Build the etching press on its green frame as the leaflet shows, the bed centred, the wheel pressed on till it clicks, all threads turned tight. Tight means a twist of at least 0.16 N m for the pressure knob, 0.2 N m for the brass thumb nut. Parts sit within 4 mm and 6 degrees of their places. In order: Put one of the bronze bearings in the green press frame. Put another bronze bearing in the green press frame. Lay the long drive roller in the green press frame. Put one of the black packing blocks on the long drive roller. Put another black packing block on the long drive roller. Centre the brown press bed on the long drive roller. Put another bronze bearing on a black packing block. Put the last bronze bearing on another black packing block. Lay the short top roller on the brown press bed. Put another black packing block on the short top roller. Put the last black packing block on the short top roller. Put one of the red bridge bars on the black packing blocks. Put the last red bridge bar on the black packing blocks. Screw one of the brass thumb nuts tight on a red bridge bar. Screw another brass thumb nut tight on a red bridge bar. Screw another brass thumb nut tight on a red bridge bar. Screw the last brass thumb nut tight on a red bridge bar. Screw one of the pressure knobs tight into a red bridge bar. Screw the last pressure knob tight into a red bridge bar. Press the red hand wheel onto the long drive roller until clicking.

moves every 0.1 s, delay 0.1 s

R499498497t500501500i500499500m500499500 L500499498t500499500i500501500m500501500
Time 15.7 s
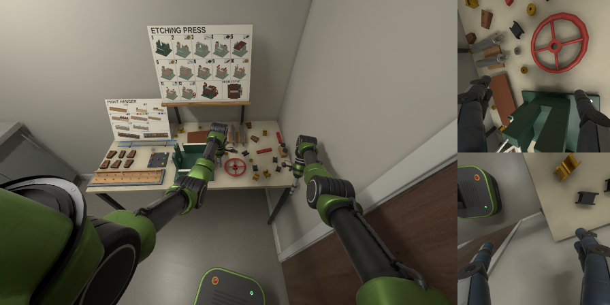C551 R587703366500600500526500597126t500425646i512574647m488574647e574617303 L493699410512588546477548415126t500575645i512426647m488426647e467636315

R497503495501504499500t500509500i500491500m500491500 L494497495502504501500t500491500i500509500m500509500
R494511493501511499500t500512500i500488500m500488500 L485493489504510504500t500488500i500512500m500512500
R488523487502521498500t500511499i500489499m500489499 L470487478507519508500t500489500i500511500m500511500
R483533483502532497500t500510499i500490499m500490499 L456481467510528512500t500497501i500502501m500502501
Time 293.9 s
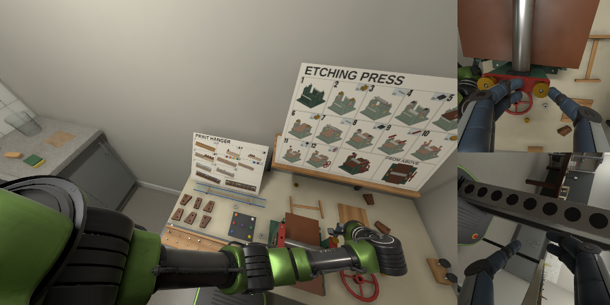C550 R576740212408531475480409463039t500471645i512528646m488528646e550661227 L606682284500600500525500597038t500530646i512475647m488475647e516634260

L502498528
L473498520t500500499
L453499516t500501500
L447500517t500501500
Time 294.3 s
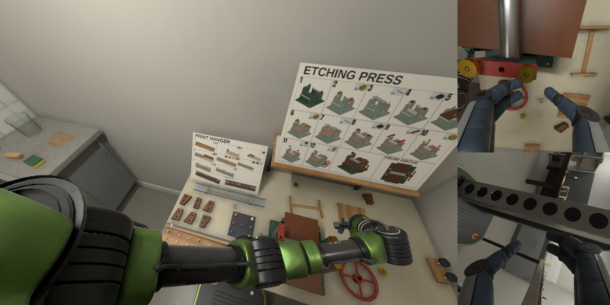C550 R575740212408531475480409463039t500471645i512528646m488528646e549661227 L610682290500600499526501597035t500525645i512472647m488475647e519630264

L460499497
L479500474m500507498
L505500468m500505499
L523500482m500501500
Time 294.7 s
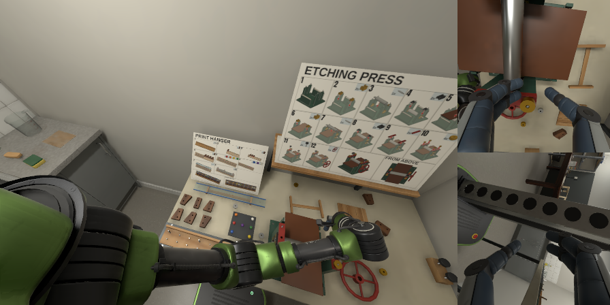C550 R576740212408531475480409463039t500471645i512528646m488528646e550661227 L598682290501600500526500597035t500526645i512475647m488474647e509641262

L525499500
L517498509500499500500
L508498508500493500500t500497500
L500498506500486500500
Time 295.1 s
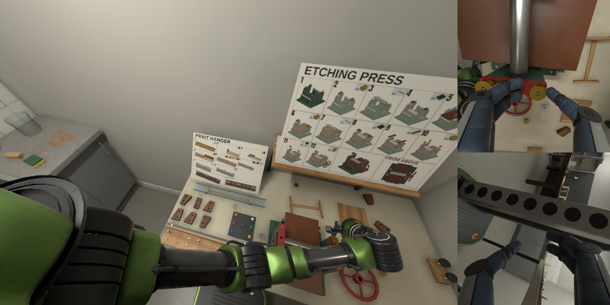C550 R575740212408531475480409463039t500471645i512528646m488528646e550661227 L604682287500600500525500597035t500527645i512475647m488475647e514636262

L498498502500476500500t500499500
L498499500500469499500
L499500499501466500500
L498501499501468500500
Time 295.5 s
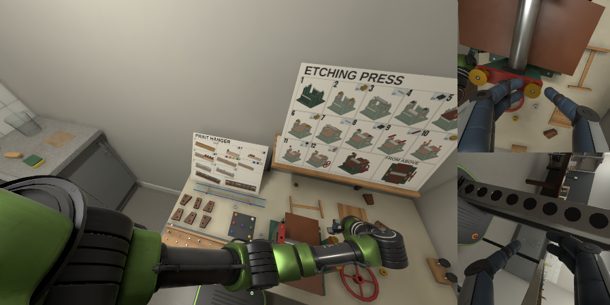C550 R575740212408531475480409463039t500471645i512528646m488528646e550661227 L605682289500600499504501600034t500526645i512475647m488475647e518632262

L498501500501477500500
hold
hold
Li500499500
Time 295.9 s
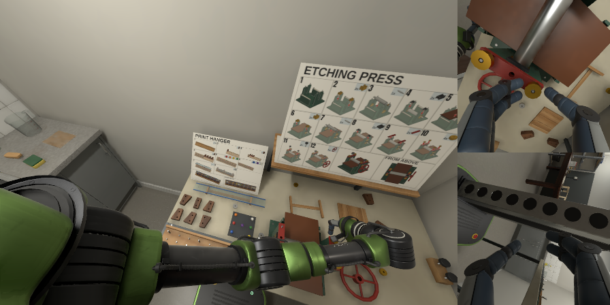C550 R575740212408531475480409463039t500471645i512528646m488528646e550661227 L604682289500600500474500597033t500526645i512475647m488475647e522627263

hold
hold
L499499499500501500500t500492500i500508500m500509500
Lt500497499i500503499m500503499
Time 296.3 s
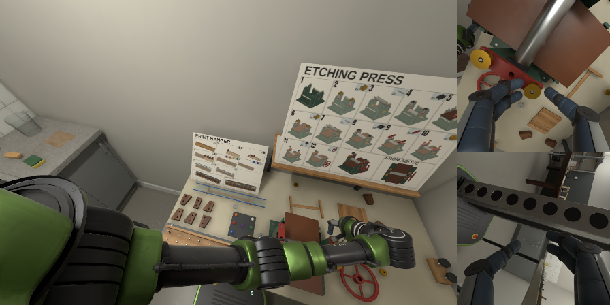C550 R575740212408531475480409463039t500471645i512528646m488528646e550661227 L604682289500600500474500596033t500525645i512475646m488475647e523626263

L499500499500502500500t500486495i500511497m500512496
L499500499500502500500t500475488i500520492m500520492
L498499499500502500500t500470484i500525490m500525490
L498498499500503500500m500521491
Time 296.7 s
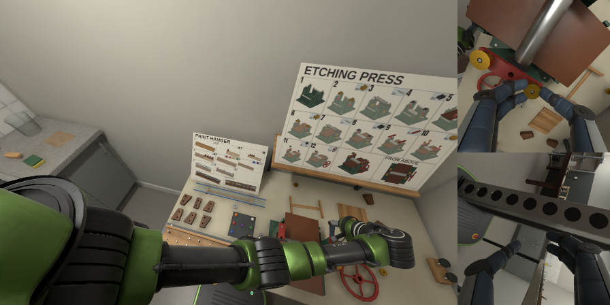C550 R575740212408531475480409463039t500471645i512528646m488528646e550661227 L604683289500600500475500597015t500516643i512483645m488484645e523626263

L499498499500508500500
L499498499500514500500
L499498499500523500500
L499498499500529500500
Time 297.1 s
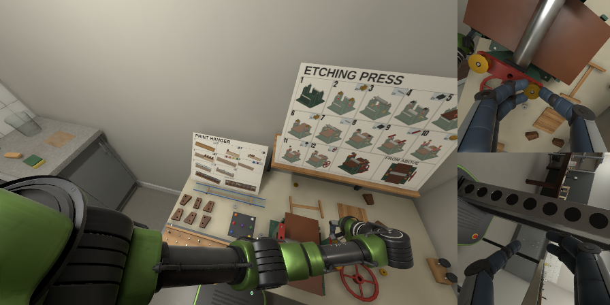C550 R575740212408531475480409463039t500471645i512528646m488528646e550661227 L604682289500600500485500599015t500516643i512484645m488485645e521628262

L499499499500532499500
L499498499501530499500
L499498499501522499500
hold
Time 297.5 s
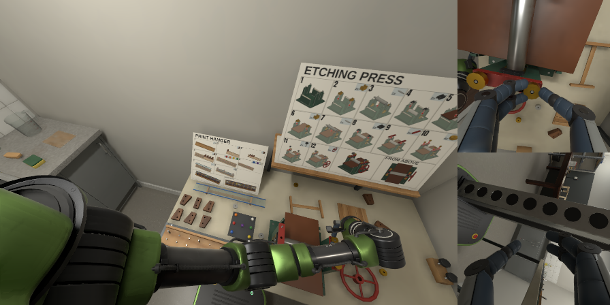C550 R575740212408531475480409463039t500471645i512528646m488528646e550661227 L605682289500600500518500598015t500516643i512483645m488485645e516633262

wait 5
L498498499
L498498499500501500500
hold
hold
hold
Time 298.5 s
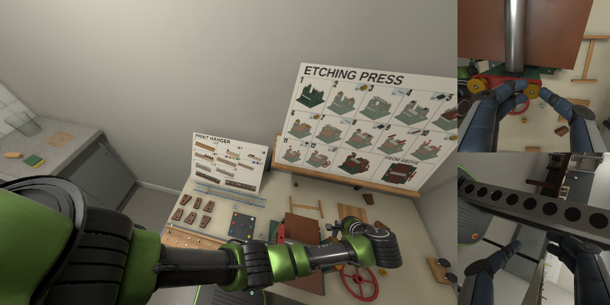C550 R575740212408531475480409463039t500471645i512528646m488528646e550661227 L605682289500600500525500597015t500516643i512483645m488485645e514635262

L498498498500505500500
L498498498500510500500
L498498498500518500500
L498498498501523500500
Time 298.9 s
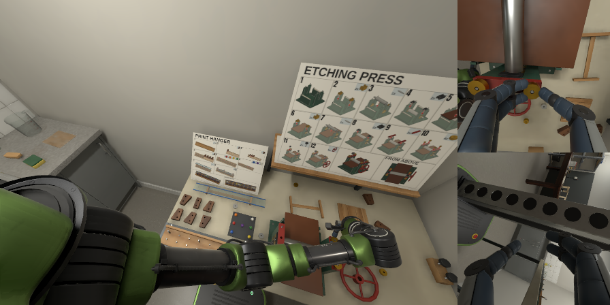C550 R575740212408531475480409463039t500471645i512528646m488528646e550661227 L605682289500600500530500595015t500516643i512483645m488485645e514636262

L498498499501525499500
L498498499501524499500
L498497499500517499500t500473486i500523489
L498498499500510500500
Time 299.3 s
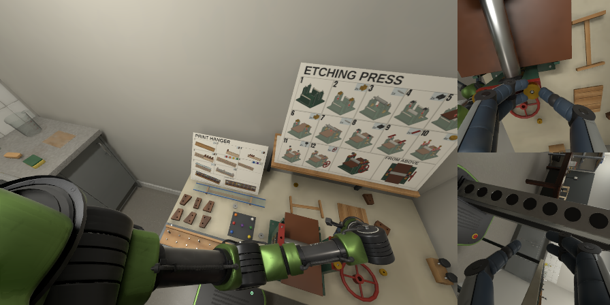C550 R575740212408531475480409463039t500471645i512528646m488528646e550661227 L605682289500600500553500585015t500516643i512483645m488485645e510639263

hold
hold
hold
L498498499500502500500t500479490i500518492m500515494
Lt500493497i500506498m500505498
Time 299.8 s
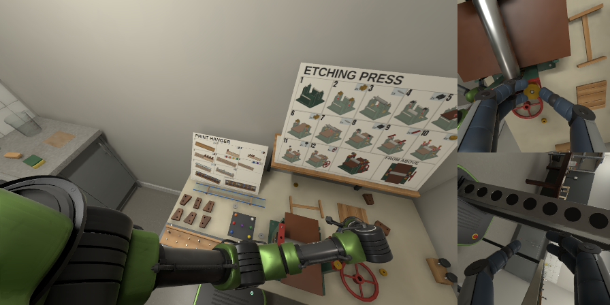C550 R575740212408531475480409463039t500471645i512528646m488528646e550661227 L605682289500600500557500582015t500516643i512483645m488485645e509639263

Lt500501500i500499500m500499500
Lt500502500i500498500m500498500
L498496499t500502500i500497500m500497500
L497496500500499500500t500502500m500497500
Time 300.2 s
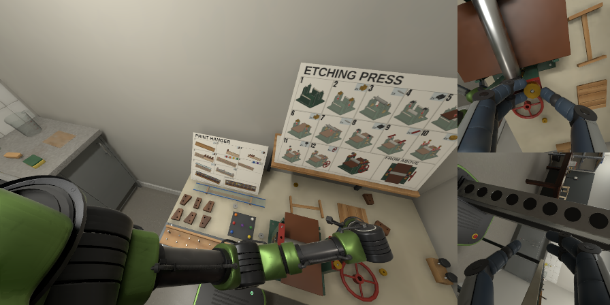C550 R575740212408531475480409463039t500471645i512528646m488528646e550661227 L605682289500600500558500581021t500519643i512480646m488483645e510639263

L498496500500494500500
L498498500500487500500
L499499499500478500500
L499500499501471500500
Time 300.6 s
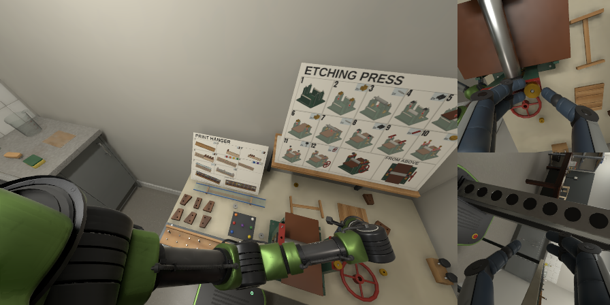C550 R575740212408531475480409463039t500471645i512528646m488528646e550661227 L605681289500600500551500586024t500521643i512479645m488480645e511639263

L499499499501467500500
L498499499501465500500t500501500i500499500m500498500
L498499499500465500500t500503501i500498501m500497501
L497499500500465500500t500504502i500497501m500496501
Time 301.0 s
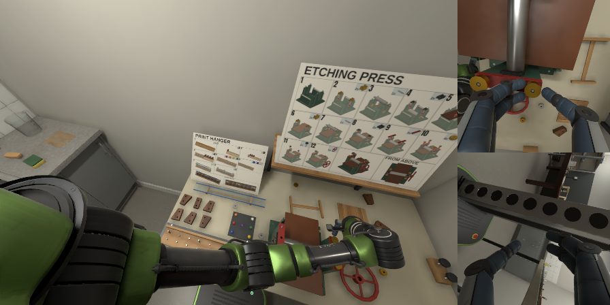C550 R575740212408531475480409463039t500471645i512528646m488528646e550661227 L605682289500600500517500599025t500521643i512478646m488479645e515635262

L498500500500466500500
L498501499500469500500t500502501m500498501
L498501499501478500500t500501500i500499500
Lt500501500i500499500m500499500
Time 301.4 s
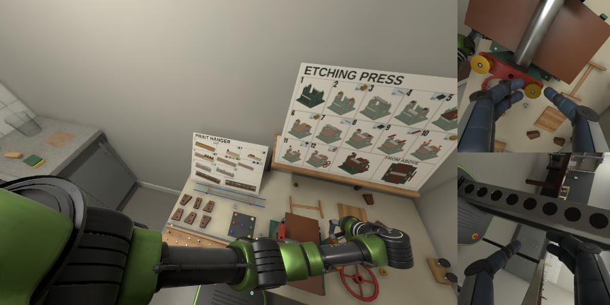C550 R575740212408531475480409463039t500471645i512528646m488528646e550661227 L604682289500600500480500598032t500525645i512476646m488476646e521628262

hold
hold
hold
hold
hold
